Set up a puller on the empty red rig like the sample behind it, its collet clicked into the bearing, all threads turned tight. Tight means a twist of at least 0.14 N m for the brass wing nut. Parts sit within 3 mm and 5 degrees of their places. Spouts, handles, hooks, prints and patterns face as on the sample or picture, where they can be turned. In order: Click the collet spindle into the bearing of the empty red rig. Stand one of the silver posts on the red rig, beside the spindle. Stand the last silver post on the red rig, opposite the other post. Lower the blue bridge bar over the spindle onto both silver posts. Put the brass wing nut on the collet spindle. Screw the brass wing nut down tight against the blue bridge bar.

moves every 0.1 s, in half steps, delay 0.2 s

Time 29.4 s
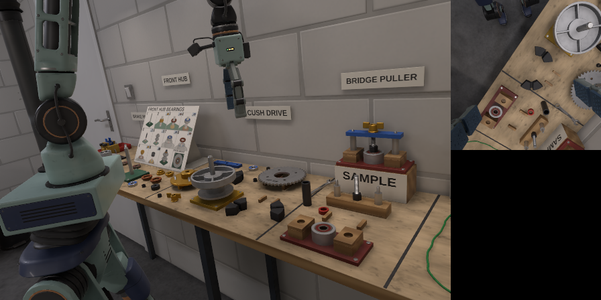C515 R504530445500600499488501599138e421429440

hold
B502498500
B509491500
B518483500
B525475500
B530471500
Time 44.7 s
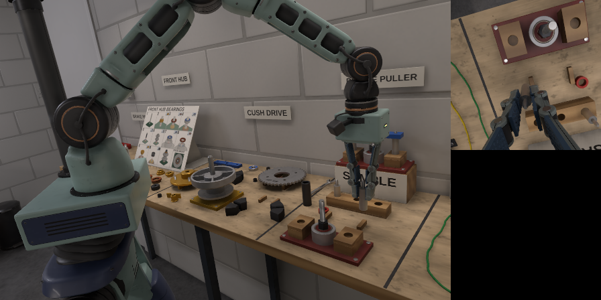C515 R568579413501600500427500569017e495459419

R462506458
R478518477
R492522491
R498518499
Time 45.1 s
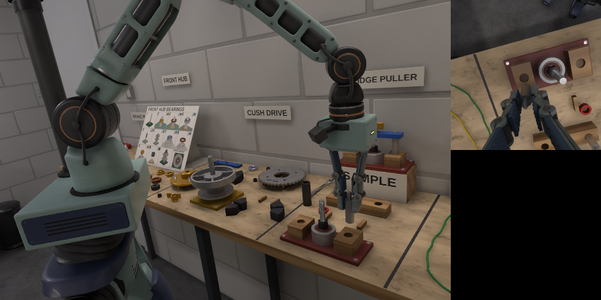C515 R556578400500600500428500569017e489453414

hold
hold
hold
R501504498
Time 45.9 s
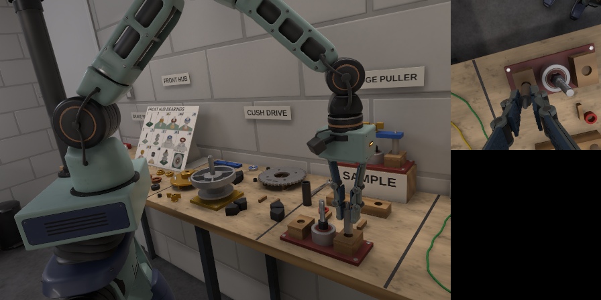C515 R555583398500600500427500569017e490454413

R500512500
R500508500
hold
hold
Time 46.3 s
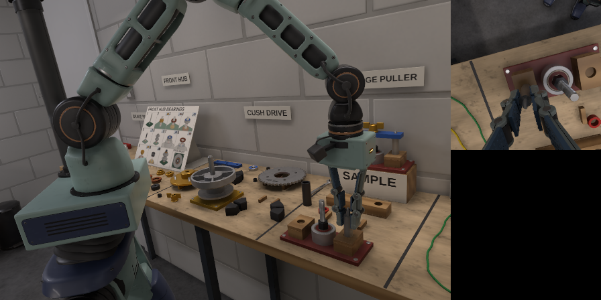C515 R555586398500600500427500569017e492456413

R500500500500500500519
hold
hold
hold
hold
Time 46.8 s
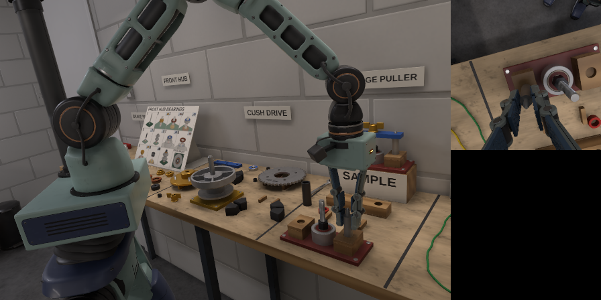C515 R555586398500600500427500569023e492456413

hold
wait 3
R510500510
R521500525
R535498549
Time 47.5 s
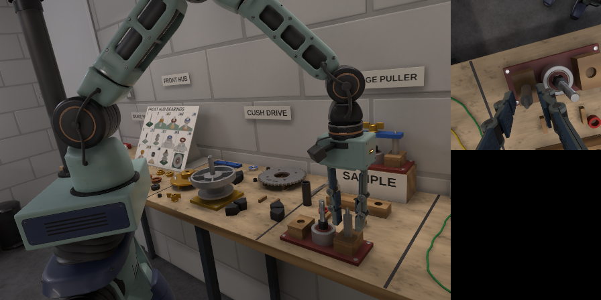C515 R555586398500600500427500569036e492456413

R543494571
R543490589
R533486599
R520482602
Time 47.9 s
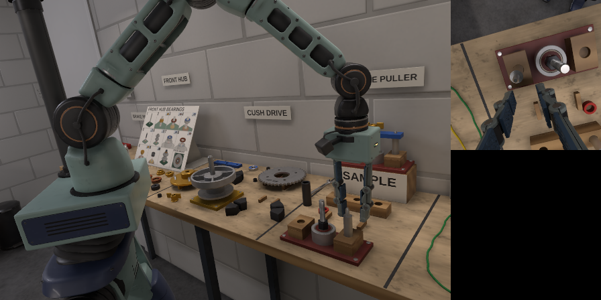C515 R562585408500600500427500569036e495459418

R509478603
R505476605
R502476605
R501482588
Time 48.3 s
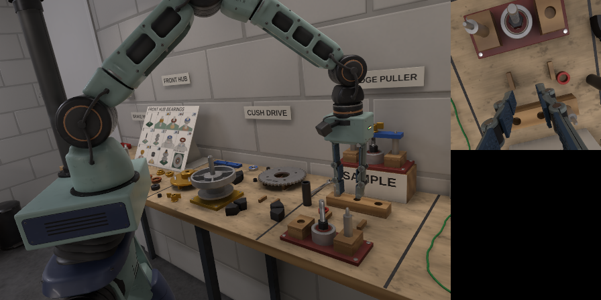C515 R567582430500600500428500569036e495461428

R499490574
R501506547
R501518521
R501516506
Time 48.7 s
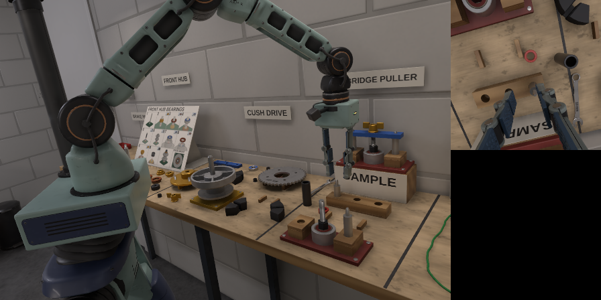C515 R567578450500600500428500569036e493462437

hold
hold
hold
R501512498
